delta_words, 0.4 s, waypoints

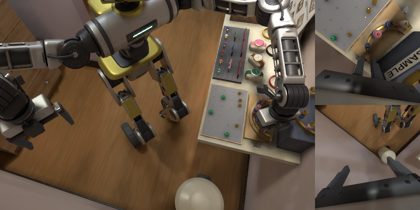R -340 541 222, 0 100 0, 82 0 57, 110. L 307 743 297, 0 100 0, 97 0 24, 19. Base. Camera 812, -8 88 47, 100 9 0

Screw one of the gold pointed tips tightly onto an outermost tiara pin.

L right 1 ccw 41
